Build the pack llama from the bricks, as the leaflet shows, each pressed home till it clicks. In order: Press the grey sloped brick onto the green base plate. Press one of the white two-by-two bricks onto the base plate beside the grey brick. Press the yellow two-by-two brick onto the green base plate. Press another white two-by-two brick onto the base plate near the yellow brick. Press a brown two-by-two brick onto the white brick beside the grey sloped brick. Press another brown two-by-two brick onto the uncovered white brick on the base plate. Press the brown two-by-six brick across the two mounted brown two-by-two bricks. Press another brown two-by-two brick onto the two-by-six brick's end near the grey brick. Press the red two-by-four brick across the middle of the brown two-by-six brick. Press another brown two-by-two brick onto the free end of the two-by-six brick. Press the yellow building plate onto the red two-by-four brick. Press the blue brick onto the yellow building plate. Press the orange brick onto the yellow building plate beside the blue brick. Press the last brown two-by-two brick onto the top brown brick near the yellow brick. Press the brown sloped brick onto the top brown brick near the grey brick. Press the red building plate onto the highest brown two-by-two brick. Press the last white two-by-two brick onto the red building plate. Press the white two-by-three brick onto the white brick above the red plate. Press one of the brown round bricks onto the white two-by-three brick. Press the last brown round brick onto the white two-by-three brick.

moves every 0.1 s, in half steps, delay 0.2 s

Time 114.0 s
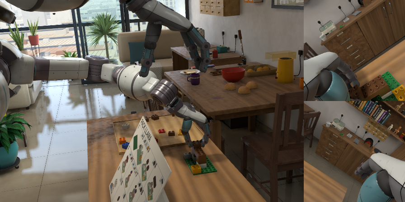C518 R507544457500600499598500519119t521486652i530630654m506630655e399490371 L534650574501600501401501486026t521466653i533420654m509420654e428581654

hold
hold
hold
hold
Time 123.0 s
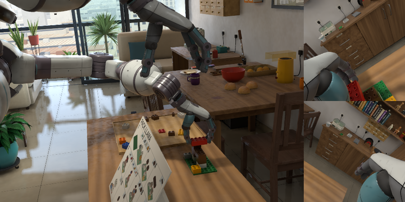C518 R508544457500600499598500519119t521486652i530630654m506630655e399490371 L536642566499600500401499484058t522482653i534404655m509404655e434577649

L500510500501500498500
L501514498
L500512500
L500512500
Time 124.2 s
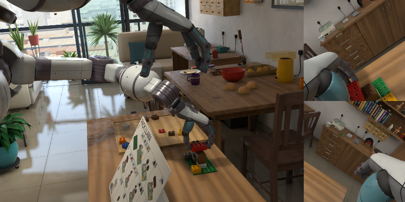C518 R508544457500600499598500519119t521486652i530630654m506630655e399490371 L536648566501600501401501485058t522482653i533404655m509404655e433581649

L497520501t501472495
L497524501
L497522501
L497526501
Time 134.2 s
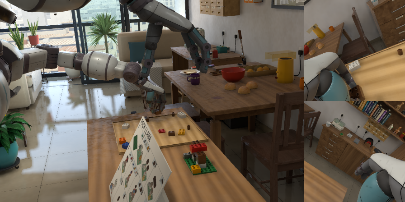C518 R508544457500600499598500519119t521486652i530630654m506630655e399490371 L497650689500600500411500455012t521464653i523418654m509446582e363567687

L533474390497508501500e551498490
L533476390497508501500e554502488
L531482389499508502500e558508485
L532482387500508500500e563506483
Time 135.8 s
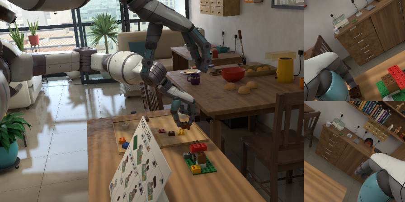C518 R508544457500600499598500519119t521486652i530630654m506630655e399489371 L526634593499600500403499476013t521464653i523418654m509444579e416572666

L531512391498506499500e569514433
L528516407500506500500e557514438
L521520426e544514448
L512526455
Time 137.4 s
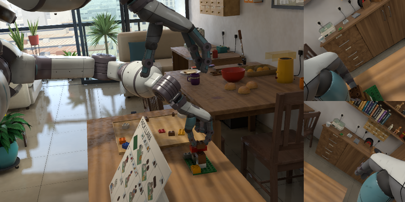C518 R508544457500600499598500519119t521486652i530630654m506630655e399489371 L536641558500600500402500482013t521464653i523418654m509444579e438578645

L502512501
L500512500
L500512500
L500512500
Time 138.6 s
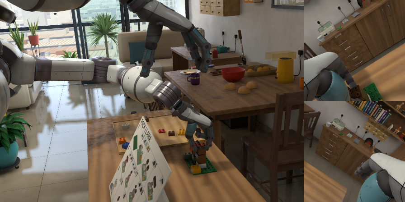C518 R508544457500600499598500519119t521486652i530630654m506630655e399489371 L536647558501600499402501482013t521464653i523418654m509444579e437582644

L497522501
R504500502 L502502501500500500500
R504502502
hold
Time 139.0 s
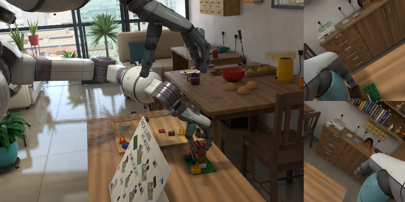C518 R508544457500600499598500519119t521486652i530630654m506630655e399490371 L536647558502600499402502482013t521464653i523418654m509444579e437581644

hold
hold
hold
hold
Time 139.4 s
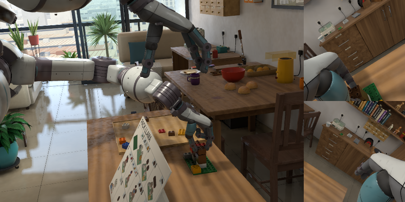C518 R508544457500600499598500519119t521486652i530630654m506630655e399490371 L537647558502600499402501482013t521464653i523418654m509444579e437581645

L500502500
L499500502
hold
L499500502496498498500
L497500501
L497502501
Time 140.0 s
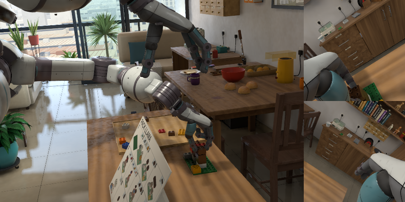C518 R508545457500600499598500519119t521486652i530630654m506630655e399490371 L536647559502600499402501482013t521464653i523418654m509444579e437581645

L500504500
L500508500
L500510500
L499514502
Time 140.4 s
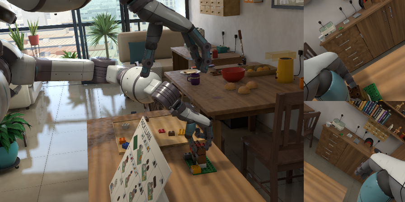C518 R508544457500600499598500519119t521486652i530630654m506630655e399490371 L536647559503600497402502481013t521464653i523418654m509444579e436582645

L499516502
L499520502
L497520501
L497520501
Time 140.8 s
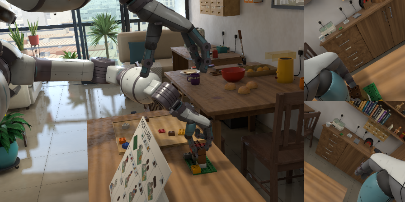C518 R508544457500600499598500519119t521486652i530630654m506630655e399490371 L536648559503600497402502481013t521464653i523418654m509444579e436583645

L502502501
hold
hold
hold
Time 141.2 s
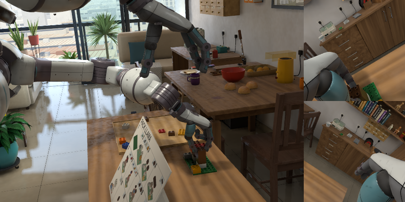C518 R508544457500600499598500519119t521486652i530630654m506630655e399490371 L536648559503600497402503481013t521464652i523418654m509444579e436583645

hold
hold
L500502500t501490498i502510498
Lt500499500i500501500
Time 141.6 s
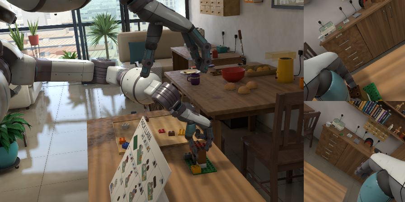C518 R508544457500600499598500519119t521486652i530630654m506630655e399490371 L536648559503600498402502481013t521464653i523418654m509444579e436583645

Lt500501500i500499500
L497500501
Lt500501500
L500498500i500499500
L500486500t500504500i499496500
L500472500501500503500t500507500i499494500m500501506
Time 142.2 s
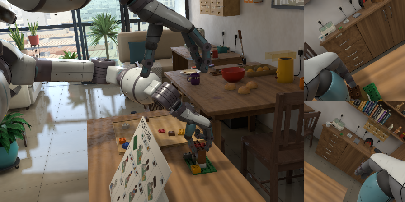C518 R508544457500600499598500519119t521486652i530630654m506630655e399490371 L536648559502600498402502481016t521466653i523416655m509444579e436583645

L500466500503500503500i499496500m500500507
L501472498505500503500m500500507
L501484498m500500507
Lm500500503
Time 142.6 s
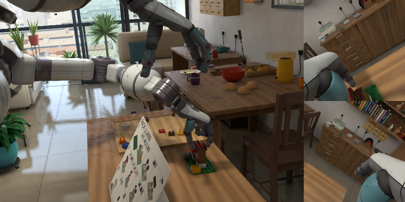C518 R508544458500600499598500519119t521486652i530630654m506630655e399490371 L536644559501600498402501481023t521471653i522411655m509445583e437581645

Lm500500503
Lm500500502
hold
Lt501504501i500494501
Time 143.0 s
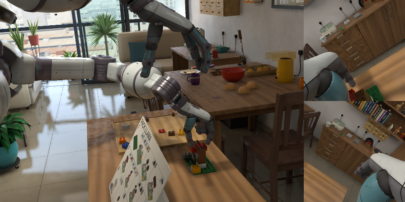C518 R508545457500600499598500519119t521486652i530630654m506630655e399490371 L536642559501600500402501481025t521473653i522411655m509445590e437580645

Lt500516503i499484502m500500501
Lt500528501i499471500m500500501
Lt501530499i500471498m500500501
L500500500t501524497i501479497
Lt501514497i501489497
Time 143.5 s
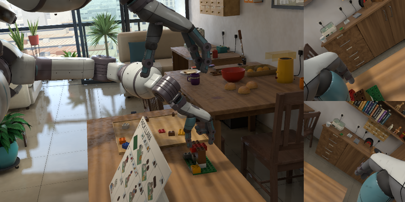C518 R508544457500600499598500519119t521486652i530630654m506630655e399490371 L536641559501600500402501481042t521484655i521399657m509445592e437580645

Lt500506498
hold
hold
L500494504t499493501i499503500
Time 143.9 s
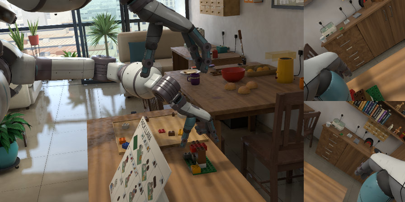C518 R508544457500600499598500519119t521486652i530630654m506630655e399490371 L536641559501600500402501481083t522513652i522374654m509445592e437580645

L499488511t500490501i500506500
L499484522500502500500t500488501i500508500e491484515
L496486531t500489500i500508499e485480522
L495486544500504500500t500489500i500509499
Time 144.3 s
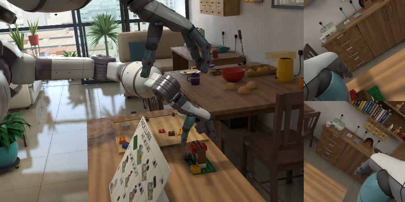C518 R508545457500600499598500519119t521486652i530630654m506630655e399490371 L536641559501600500402501481077t521509653i521378655m509445592e437579645

L493490554499506502500t500489500i500510500
L491494566499508502500t500491498i500510496
L491500573500508500500t500490492i500510491
L492504575500508500500t502489484i502510486e453492544
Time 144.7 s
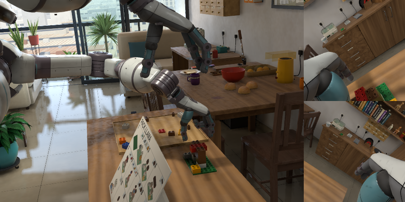C518 R508545457500600499598500519119t521486652i530630654m506630655e399490371 L535637568501600500401501484055t522493653i522391654m509445592e432576651

L492504575500508500500t502490483i503509485e454490543
L492504575500510500500t502493488i503509490e453492540
L490510575500510500500t500493495i501503495e452496537
L492510575500510500500t500496498i500503499e453494535
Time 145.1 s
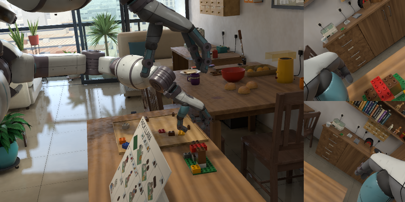C518 R508544458500600499598500519119t521486652i530630654m506630655e399490371 L533638582500600500401500489035t523480641i523405642m509445592e423574661

L490512575500510500500t500498500i500503500e454496532
L491514573499508502500e455498530
L492512574498508499500t500497500e457496526
L492514574500510500500t500498499i500502499
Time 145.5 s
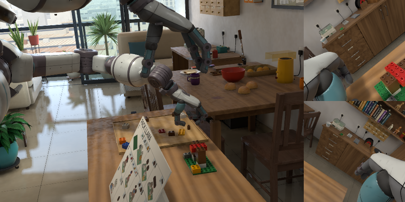C518 R508545457500600499598500519119t521486652i530630654m506630655e399490371 L531640599500600500400500498024t524473633i525412635m509445592e413574668

L492514575500510500500t500499500i500501500
L491516573500510500500
L491518573500508500500t500499500i500499500
L491520571500508500500t500499500i500499500
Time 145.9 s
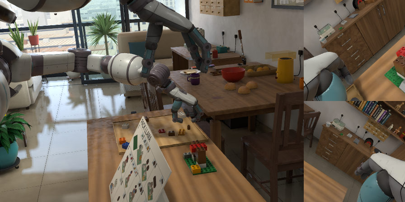C518 R508544457500600499598500519119t521486652i530630654m506630655e399489371 L529642614500600500400500505021t524471633i525414635m509445592e404573673

L493522572500508500500e471496515
L493522572498508499500
L492520569498508499500
R500500500 L493522558500506500500
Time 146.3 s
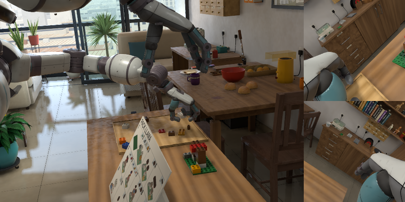C518 R508545457500600499598500519119t521486652i530630654m506630655e399490371 L527647630500600500401500511020t524470633i525414635m509445592e397573677

L493522548500504500500
L496522533500504500500
L496520527
L499514517
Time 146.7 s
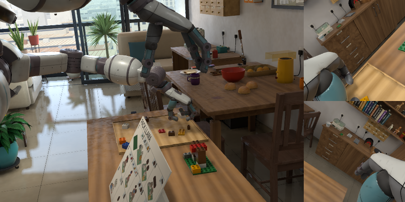C518 R508544458500600499598500519119t521486652i530630654m506630655e399490371 L526651642500600500401500516020t524470633i525413635m509445592e393574678

L499512513
hold
L499504502
hold
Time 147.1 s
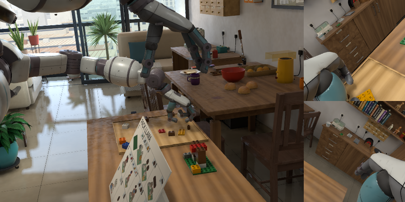C518 R508545457500600499598500519119t521486652i530630654m506630655e399490371 L525654646500600500401500517020t524470633i525413635m509445592e392576679

hold
L498512499
L498524499e505502498
L498542499
L500548500
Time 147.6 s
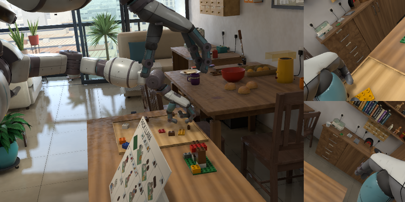C518 R508545457500600499598500519119t521486652i530630654m506630655e399490371 L525657646500600500401500517020t524470633i525413635m509445592e392576679

L500544500
L502528501
L500514500
hold
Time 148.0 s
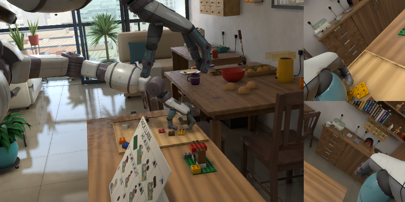C518 R508545457500600499598500519119t521486652i530630654m506630655e399490371 L525665647500600500401500517020t524470633i525413635m509445592e393579678

hold
L500498500500498500500
hold
hold
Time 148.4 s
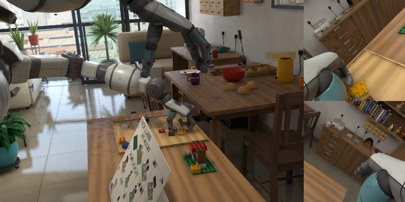C518 R508545457500600499598500519119t521486652i530630654m506630655e399490371 L525666647500600500401500517020t524470633i525413635m509445592e393580677

Lt500498500i500501500
L501498503t500495500i500505500
hold
Li501505500
Li501505500
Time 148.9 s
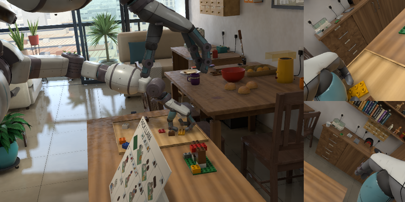C518 R508545457500600499598500519119t521486652i530630654m506630655e399490371 L525666647500600500401500516016t524467633i526416635m509445592e393579677

Lt500499500
Lt500498500i500504500
Lt500497500i500504501
Lt500497500i500504501
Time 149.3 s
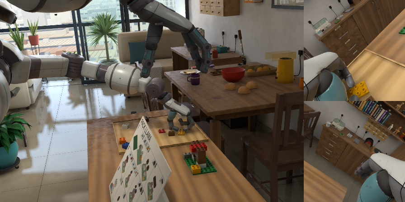C518 R508545457500600499598500519119t521486652i530630654m506630655e399490371 L525666647500600500401500516011t524464633i527422635m509445592e393579677

Lt500497500i501505500
Lt500501500i500501500
Lt500497498i501504498m500501499
Lt500496498i501505498m500501496
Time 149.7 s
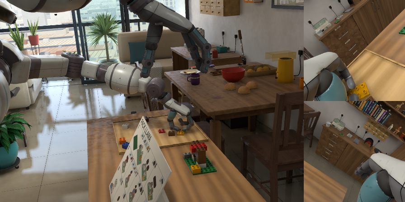C518 R508545457500600499598500519119t521486652i530630654m506630655e399490371 L525666647500600500401500516005t524461633i527427636m509445592e393579677

Lt500495498i501505498
Lt500495499i500504499m500500496
Lt500499502i500500502m500500504
Lt500498502i500502502
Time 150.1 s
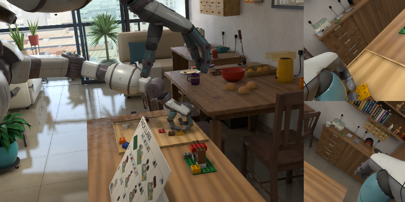C518 R508545457500600499598500519119t521486652i530630654m506630655e399490371 L525666647500600500401500516000t524457631i528432634m509446589e393579677

Lt500497501i500503501
Lt500500501i499494500
L500500500t500505500i498488500
L500498500t500509500i498483500
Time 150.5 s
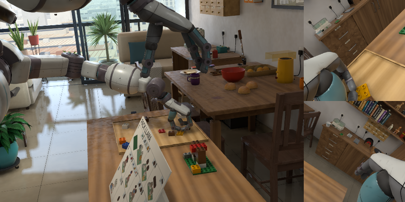C518 R508545457500600499598500519119t521486652i530630654m506630655e399490371 L525666647500600500401500516000t524454633i528434635m509446593e393579677

L498498499500504500500t500511500i498486500
L496498498500506500500t500511501i499490500
L496500500500508500500i500496500
L496500500500510500500t500504500i500499500
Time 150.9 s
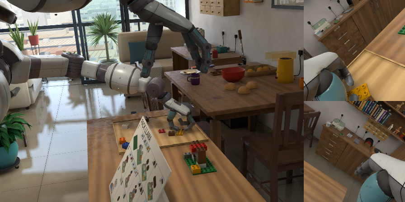C518 R508545457500600499598500519119t521486652i530630654m506630655e399490371 L525666647500600500401500517010t524462633i526418635m509446593e393579677

L496500500500510500500
L496500498500508500500
L498500499500506500500
L498502499
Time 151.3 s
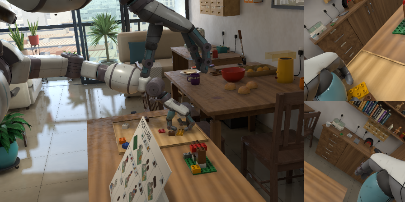C518 R508545457500600499598500519119t521486652i530630654m506630655e399490371 L524666647500600500403500523020t524470633i525413635m509446593e393579678

L500504500
hold
L500504500
hold
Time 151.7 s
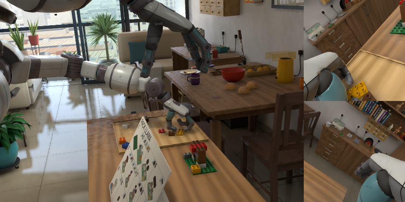C518 R508545457500600499598500519119t521486652i530630654m506630655e399490371 L524666646500600500403500526020t524470633i525413635m509446593e393580678

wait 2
Lt500498500i500502500
Lt500495500i500505500
L501500503
Li501505500
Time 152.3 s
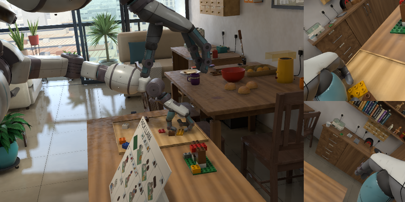C518 R508545457500600499598500519119t521486652i530630654m506630655e399490371 L524667646500600500403500526019t524469633i525414635m509446593e393580678

Li501505500
Lt500499500i501505500
Lt500498500i500505500
Lt500497500i500505500
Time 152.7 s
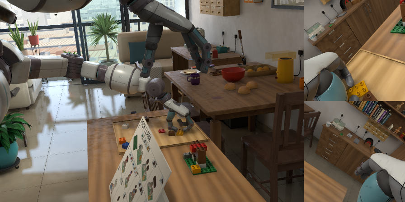C518 R508545457500600499598500519119t521486652i530630654m506630655e399490371 L524667647500600500403500526012t524465633i526419635m509446593e393580678

Lt500497500i500505500
Lt500497500i501505500
Lt500499498i500502498m500500499
Lt500495497i501505497m500500496
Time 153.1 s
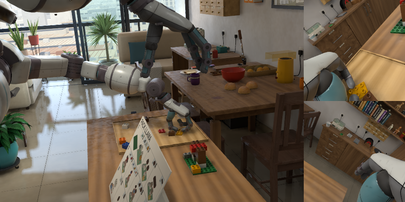C518 R508545457500600499598500519119t521486652i530630654m506630655e399490371 L524667647500600500403500526007t524463634i527425635m509446593e393580678

Lt501492496i502507496
L500500500m500500496
Lt501490496i502509496m500500496
Lt500493497i500507497m500500496
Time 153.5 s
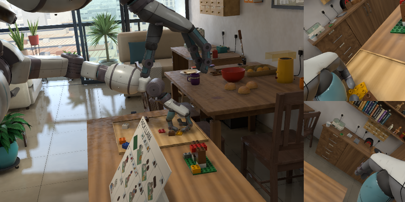C518 R508545457500600499598500519119t521486652i530630654m506630655e399490371 L524667647500600500403500526007t524463633i527426635m509446590e393580678

Lt500495498i500505498m500500496
Lm500500496
Lm500500496
hold
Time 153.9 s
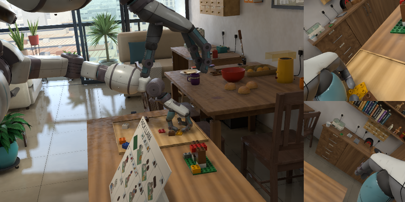C518 R508545457500600499598500519119t521486652i530630654m506630655e399490371 L524667647500600500403500526007t524463633i527426636m509446585e393580678

Lm500499498
hold
Lm500499498
hold
L500500500t501494498
L500488500
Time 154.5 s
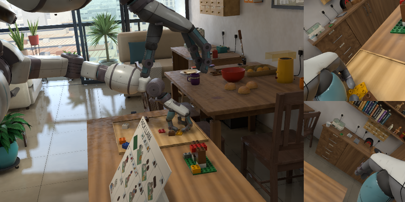C518 R508545457500600499598500519119t521486652i530630654m506630655e399490371 L524667647500600500403500526008t524463633i527426636m509445580e393580678

L500474500i501506498e498484504
L501454498500502500500i501506497e497476505
L502440490500504500500
L504440467500514500500
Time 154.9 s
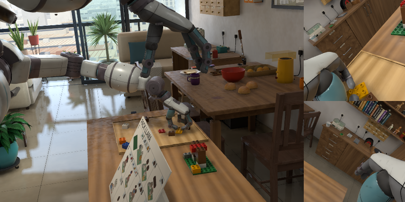C518 R508545457500600499598500519119t521486652i530630654m506630655e399490371 L524664647500600500403500526008t524463633i527426636m509445579e392579678

L509446442500524500500
L512460422499532502500
L514466412497534501500e539496483
L514474412497536501500e542498480
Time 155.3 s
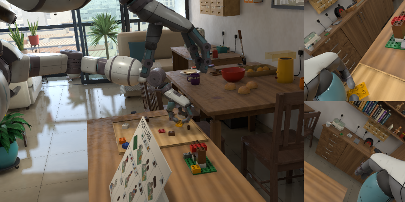C518 R508544457500600499598500519119t521486652i530630654m506630655e399490371 L525651639500600500407500537008t524463634i527426636m509445579e393575678

L513478415497536501500t501493498i502507497e546504477
L512484417497536501500t501493497e547510475
L512484417497536501500t501492497i501508496e548510472
L514484418497538501500t500495498i500505497e550510468
